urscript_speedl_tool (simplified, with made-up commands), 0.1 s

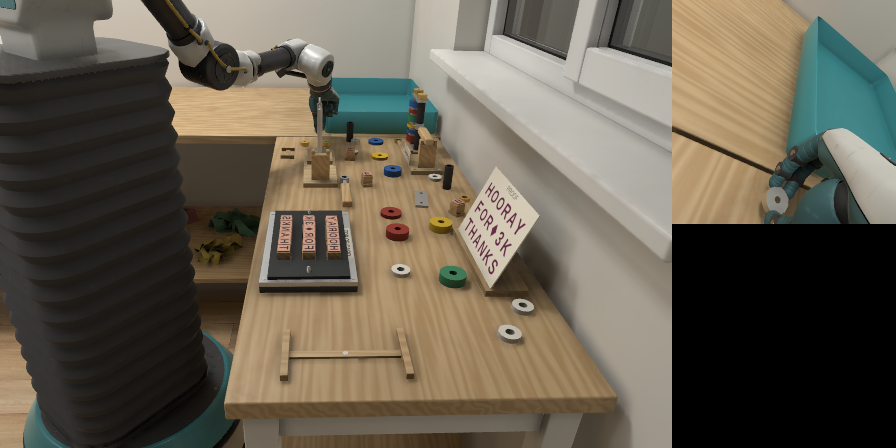R -40 431 1418, 0 100 0, 15 0 99, 17, tips 14 29 124, 24 62 126, 6 60 125, -10 40 59, -21 40 53. Base. Camera 473, 1 46 89, 100 -2 0

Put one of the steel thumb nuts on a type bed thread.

speedl(in_tool([-0.166, -0.148, -0.074, -0.01, 0.00, 0.09]), a=5)
rq_move(247)
set_thumb([0.000, 0.000, 0.000])
set_index([0.000, 0.000, 0.000])
set_middle([0.000, 0.000, 0.000])
set_ring([0.000, 0.000, 0.000])
set_little([0.000, 0.000, 0.000])
set_base([0.000, 0.000, 0.00])
